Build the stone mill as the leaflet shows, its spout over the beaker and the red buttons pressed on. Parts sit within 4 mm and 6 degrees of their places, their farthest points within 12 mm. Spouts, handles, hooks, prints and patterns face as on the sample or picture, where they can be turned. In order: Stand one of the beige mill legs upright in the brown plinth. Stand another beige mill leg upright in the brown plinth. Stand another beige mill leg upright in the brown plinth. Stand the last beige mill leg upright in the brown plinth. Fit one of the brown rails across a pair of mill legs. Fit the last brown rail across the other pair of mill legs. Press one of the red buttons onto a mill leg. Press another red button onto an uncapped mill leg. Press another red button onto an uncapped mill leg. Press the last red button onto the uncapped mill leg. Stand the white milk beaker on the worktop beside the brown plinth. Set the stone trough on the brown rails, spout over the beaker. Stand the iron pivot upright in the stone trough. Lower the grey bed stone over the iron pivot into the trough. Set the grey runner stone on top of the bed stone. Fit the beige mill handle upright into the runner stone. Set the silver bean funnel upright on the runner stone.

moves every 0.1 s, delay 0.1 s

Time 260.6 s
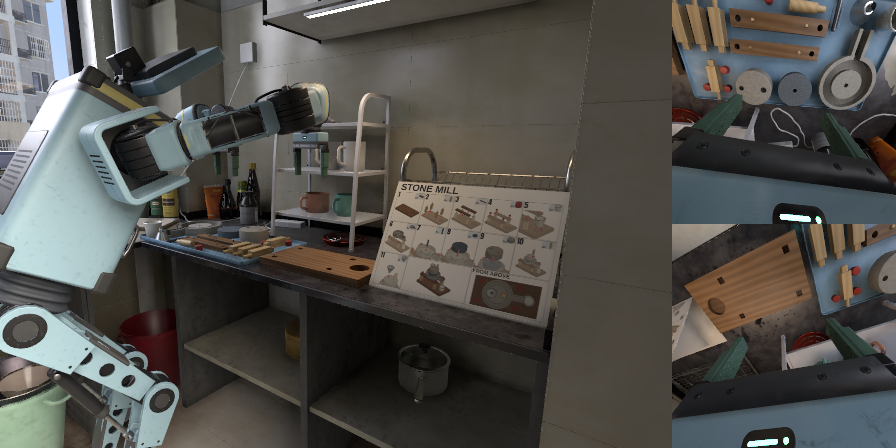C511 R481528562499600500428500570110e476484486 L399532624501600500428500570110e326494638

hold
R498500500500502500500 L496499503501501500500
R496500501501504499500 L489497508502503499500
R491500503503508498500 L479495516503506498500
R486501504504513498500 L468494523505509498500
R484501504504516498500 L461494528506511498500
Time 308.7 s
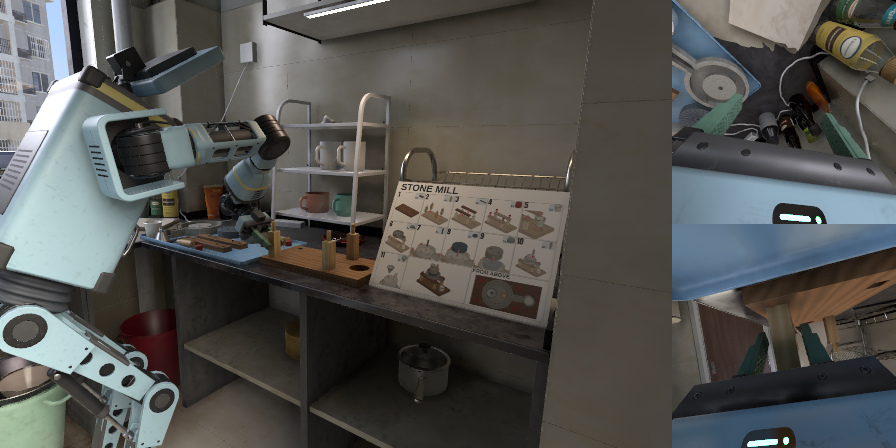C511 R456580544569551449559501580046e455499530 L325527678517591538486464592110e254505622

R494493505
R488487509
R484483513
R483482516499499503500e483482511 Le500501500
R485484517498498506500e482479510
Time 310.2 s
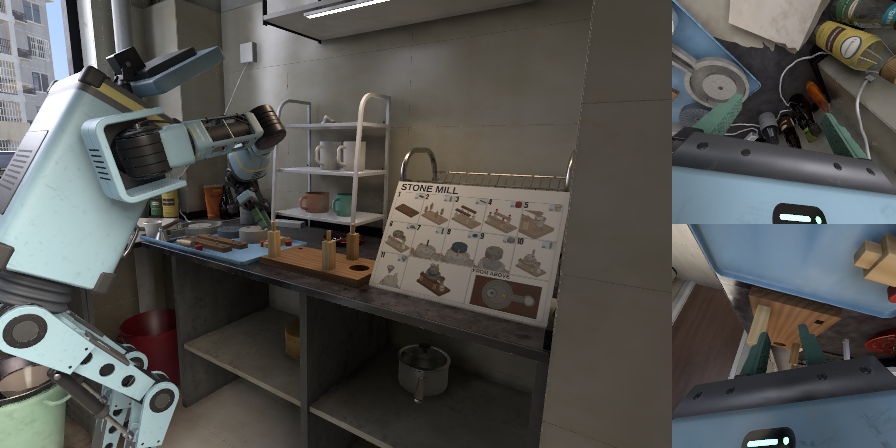C511 R447572566549576457524536590040e453493530 L325527678517591538486464592110e254505622

R501502514498489514500
R500503515498489514500
R500503516499488514500
R500503515499488513500
R501502515500488513500
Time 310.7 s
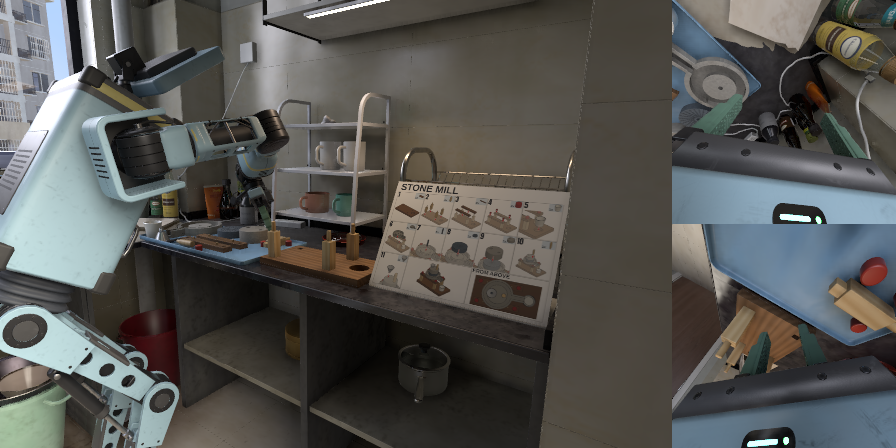C511 R447573575535586464493541591040e455496529 L325527678517591538486464592110e254505622

R501503515500488513500
R500504515501487513500
R500504515501487513500
R500503515501487512500
R500504514502487511500
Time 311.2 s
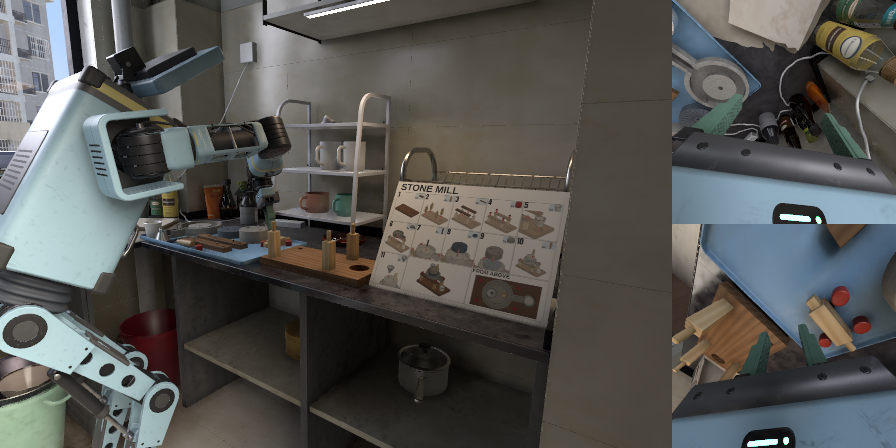C511 R447575583520594472462534586040e457501528 L325527678517591538486464592110e254505622

R500504515503486512500
R501504515503487512500
R501505515503487511500
R500506514504486511500
R499507512504486510500
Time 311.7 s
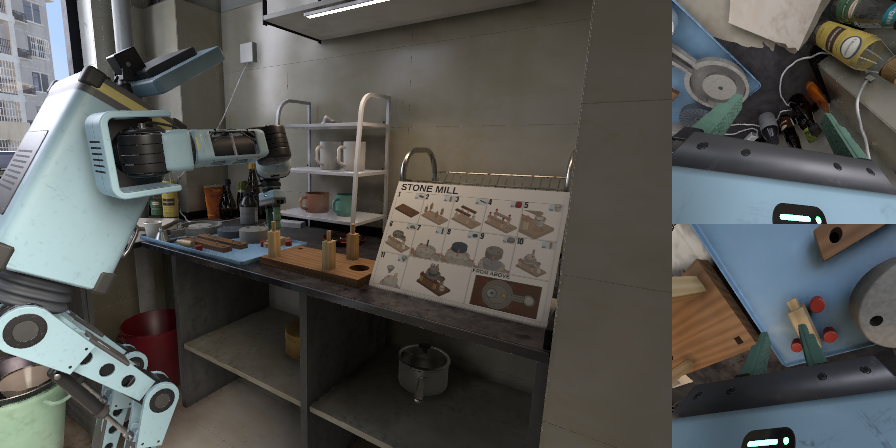C511 R447577592505598480435518574040e457506528 L325527678517591538486464592110e254505622

R500507511504487510500
R499507509504489509500
R499506507504491507500
R500505504502494503500
R500503502501498501500
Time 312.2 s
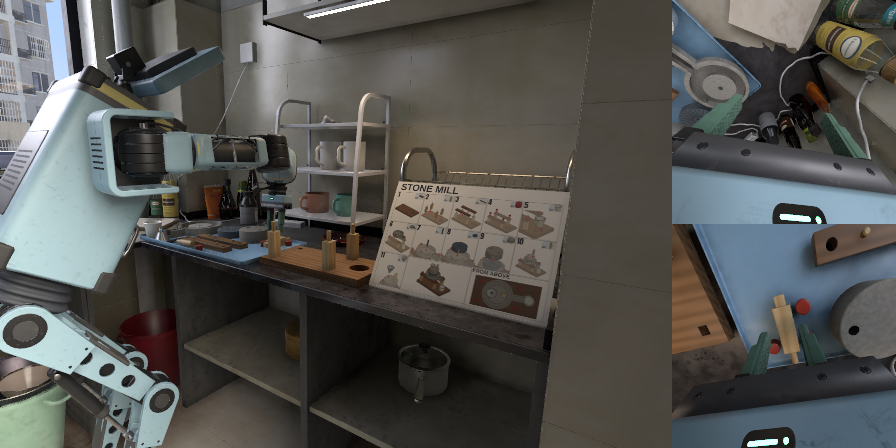C511 R447581597492599487419501559040e457511528 L325527678517591538486464592110e254505622

hold
R500501500500500500500
hold
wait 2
R501504500501500500500
R502509501
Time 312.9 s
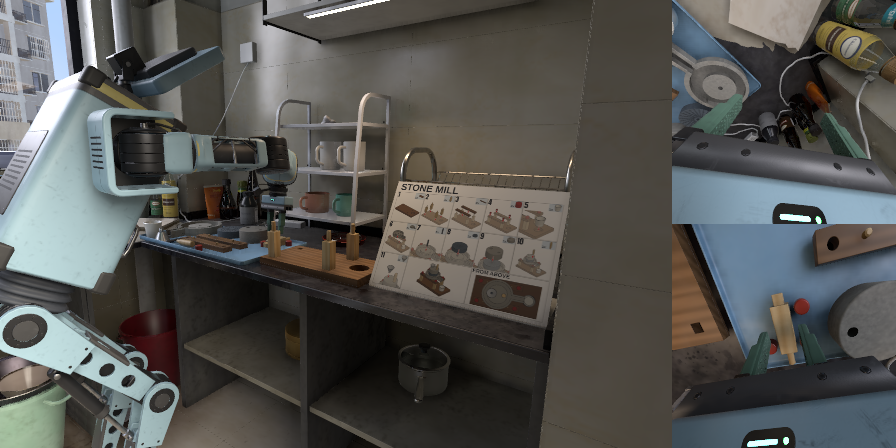C511 R447582597492599488418501558040e457512528 L325527678517591538486464592110e254505622

R502516501501501500500
R502520502502501499500
R501520501
R500517500
R500512500
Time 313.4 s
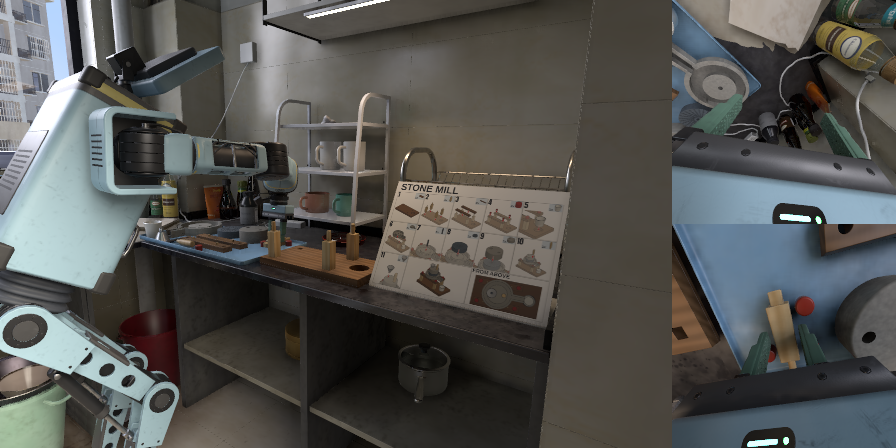C511 R448591598493599490419500559040e456517529 L325527678517591538486464592110e254505622

R500507500
hold
hold
R500501500500500500492
hold
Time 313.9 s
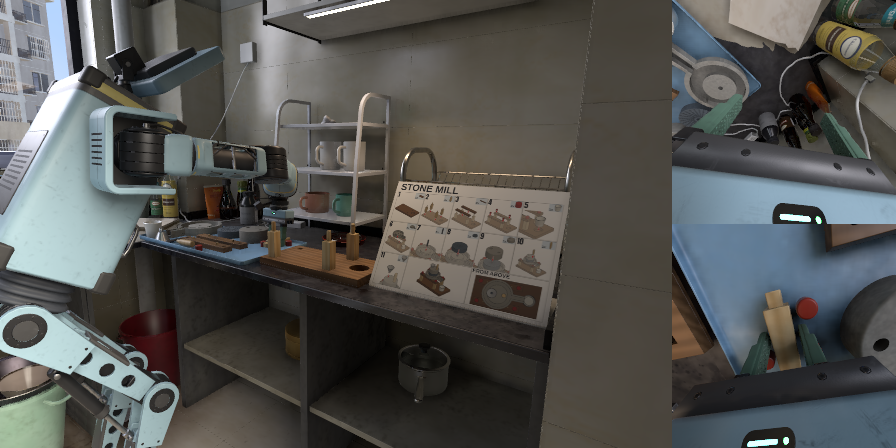C511 R448593598493599490419500559039e456518529 L325527678517591538486464592110e254505622

hold
hold
R500501500500500500468
hold
hold
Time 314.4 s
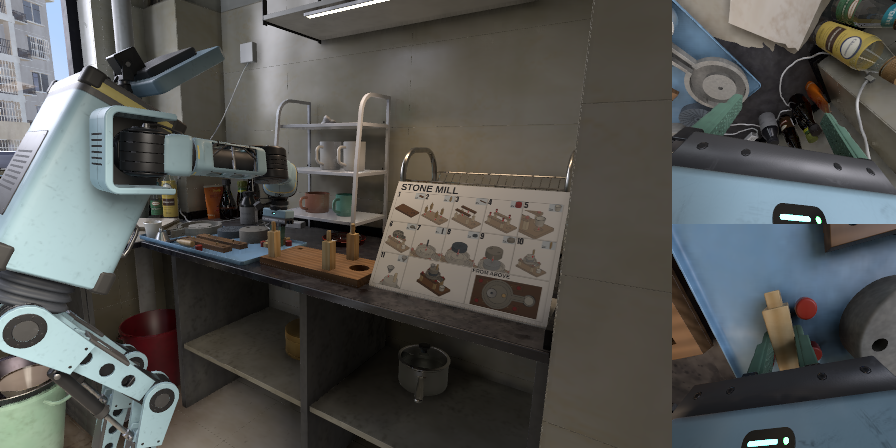C511 R448593598493599491419500559027e456518529 L325527678517591538486464592110e254505622

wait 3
R501496500
R500491499
R498483497500502500500
R495480494500504500500
R490484486500508500500e513484487
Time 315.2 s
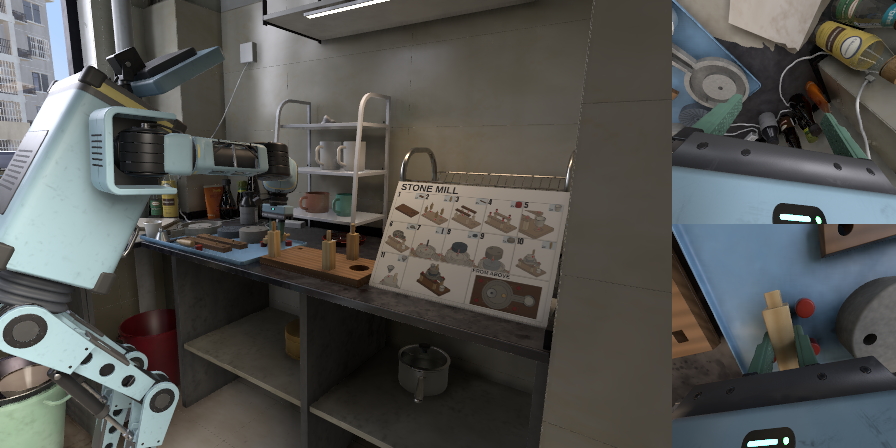C511 R447587596493599491421500561027e458514527 L325527678517591538486464592110e254505622

R485490478500513501500
R482496472500516501500
R479500468500518500500
R478502467500519500500
R478504469500518501500
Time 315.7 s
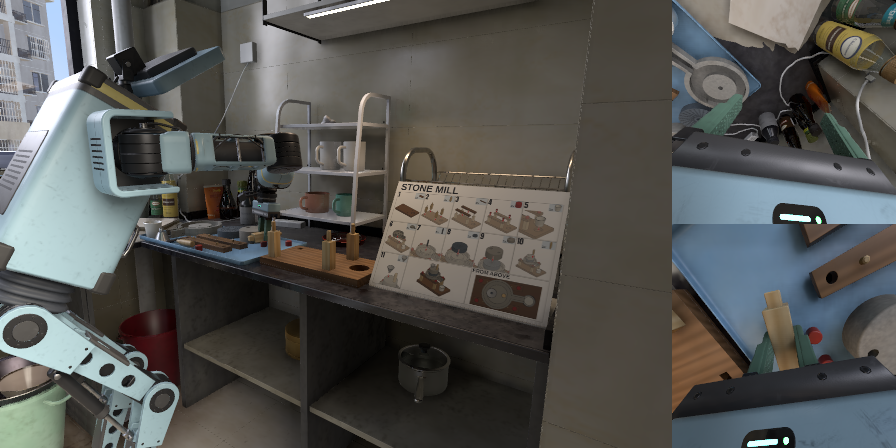C511 R437585581490599494443500582027e468509515 L325527678517591538486464592110e254505622

R482508473500515501500
R486511479500512500500e505500491
R492515488500507500500
R497516496500503500500
R499512498
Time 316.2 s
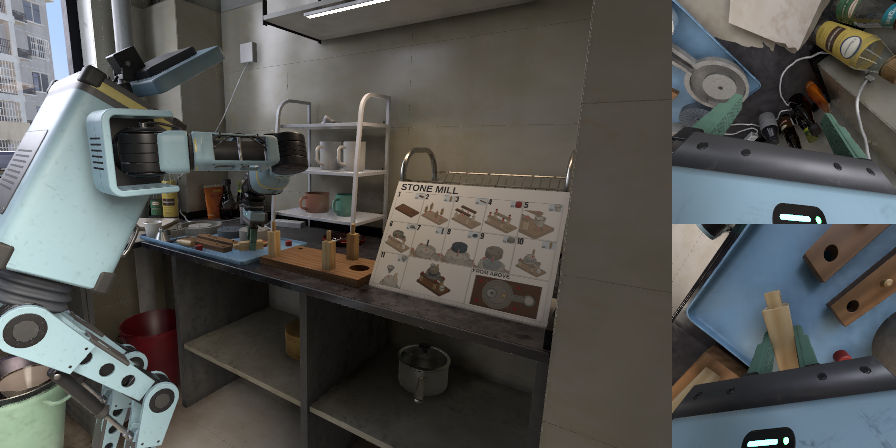C511 R430592571489599495459500591027e471511510 L325527678517591538486464592110e254505622

R500506500500500500512
R500503500
hold
hold
R500500500500500501500
R500499500498500504500
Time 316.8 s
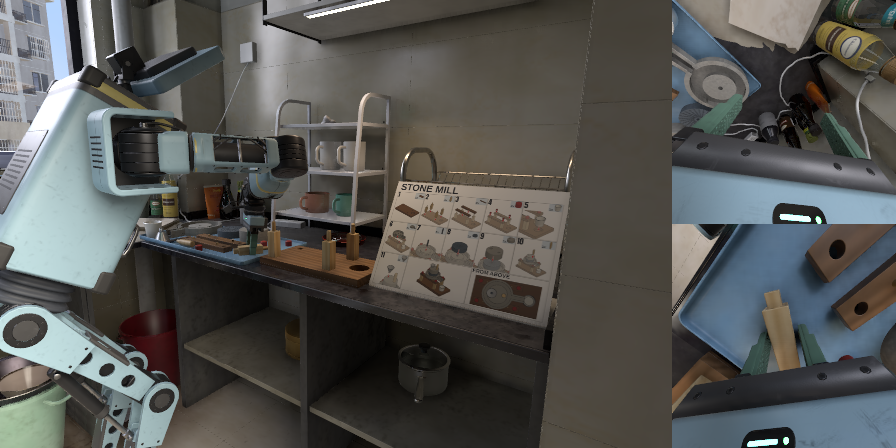C511 R430593571489599495459500591039e471512510 L325527678517591538486464592110e254505622

R500498500496500507500
R499497499495500511500
R499497499494500514500
R499498499493500516500
R499498499493500516500
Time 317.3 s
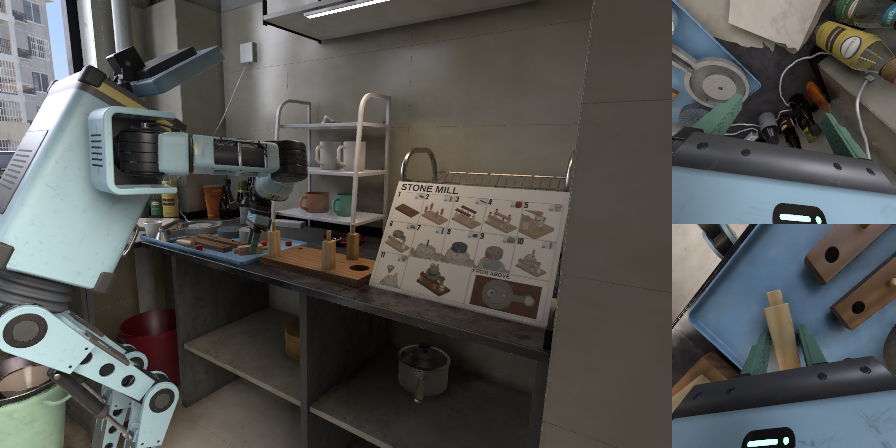C511 R430592571470595487460500591039e471517509 L325527678517591538486464592110e254505622

R499498499493500516500
R499499499492500516500
R499499499493500516500
R499499500493500515500
R500500499494500512500
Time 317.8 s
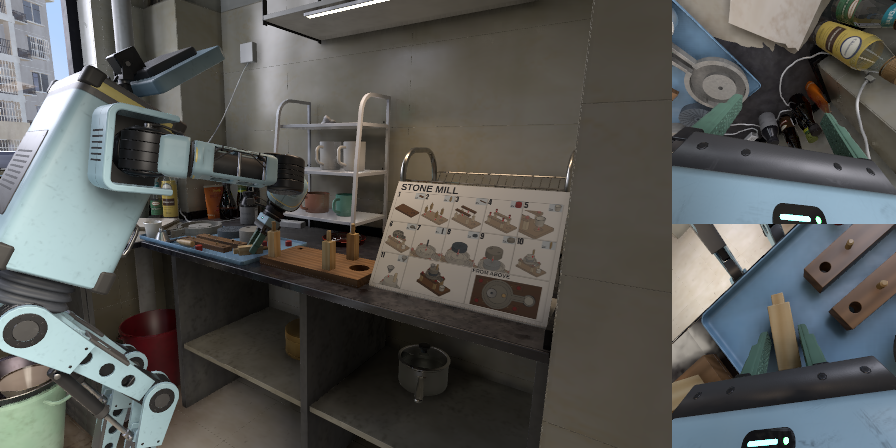C511 R429591571443578475460500592039e468526511 L325527678517591538486464592110e254505622

R499500500496500508500
R499500500498500504500
hold
hold
R500501500
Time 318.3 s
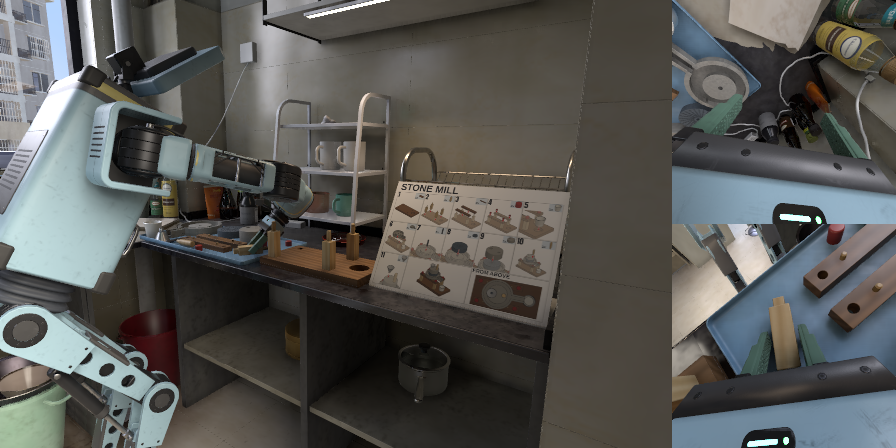C511 R429591571435570471460500591039e466529513 L325527678517591538486464592110e254505622

R500503501500499500493
hold
hold
hold
R500500500500500499468
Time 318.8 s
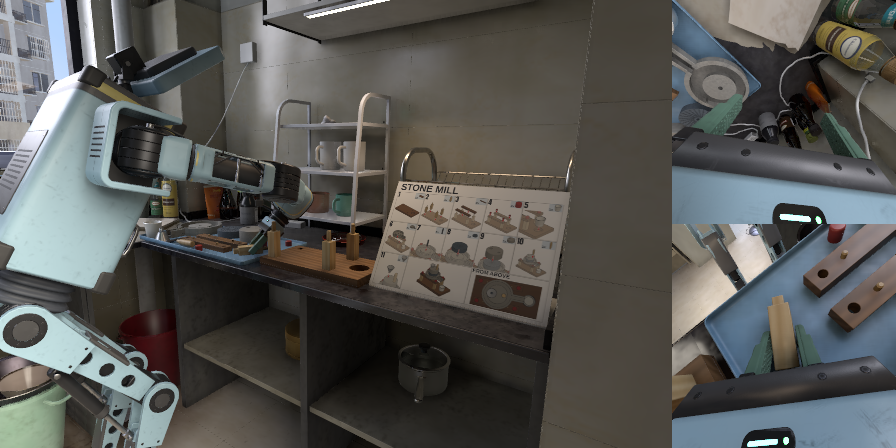C511 R429592571435570471459500591032e466529513 L325527678517591538486464592110e254505622

hold
hold
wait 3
R500496500
R500490500
R501481501500501499500
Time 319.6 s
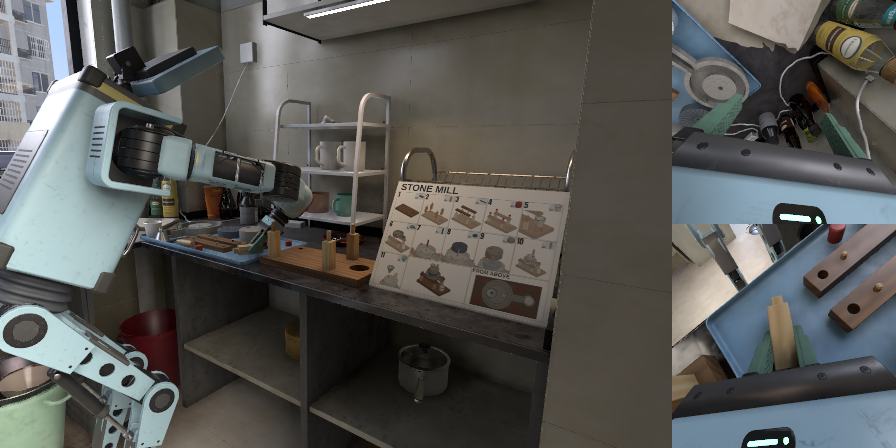C511 R429590571436571471459501591027e466528513 L325527678517591538486464592110e254505622

R502475500499502497500e507481497
R505477500497503492500
R507483500494504488500
R510488500493505486500
R512492499494505484500
